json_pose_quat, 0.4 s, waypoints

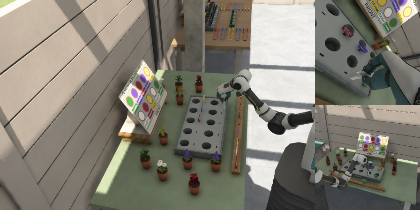R 594 -319 96, 8 -25 -97, 94 34 -1, 0, tips 15 39 124, 24 52 125, 7 54 125, -10 42 57, -22 42 51. Base. Camera 49 994 1161, 50 -61 -61, -81 -57 -9
{"arm": {"position": [0.594, -0.319, 0.096], "rotation": [0.106, 0.570, 0.811, -0.078], "gripper": 0.000, "thumb": [0.015, 0.039, 0.124], "index": [0.024, 0.052, 0.125], "middle": [0.007, 0.054, 0.125], "ring": [-0.010, 0.042, 0.057], "little": [-0.022, 0.042, 0.051]}, "base": [0.000, 0.000, 0.000]}

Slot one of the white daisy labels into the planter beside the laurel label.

{"arm": {"position": [0.597, -0.299, 0.084], "rotation": [0.104, 0.570, 0.812, -0.075], "thumb": [0.017, 0.059, 0.116], "index": [0.021, 0.040, 0.120], "middle": [0.005, 0.044, 0.120], "ring": [-0.011, 0.043, 0.056], "little": [-0.021, 0.041, 0.052]}}
